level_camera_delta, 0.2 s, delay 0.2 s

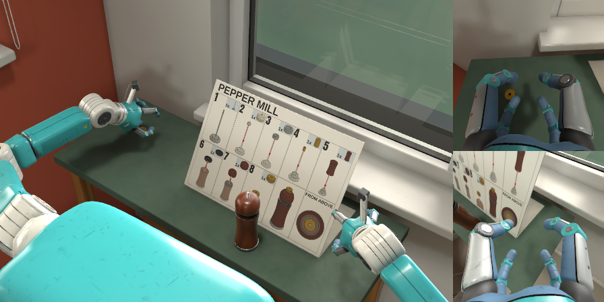R 270 959 827, -2 64 77, 72 54 -43, 66, tips 0 -40 123, 40 0 123, 0 39 123, -39 0 123. L -224 1035 1307, 50 61 62, 82 -56 -12, 48, tips 0 31 123, 31 0 123, 0 -30 123, -31 0 123. Camera 1121, 0 66 75, 100 0 0

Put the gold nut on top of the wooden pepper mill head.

R500500500500500500501t500500500i500500500m500500500r500500500 L476527542502486499501t500501500i500500500m500499500r500500500
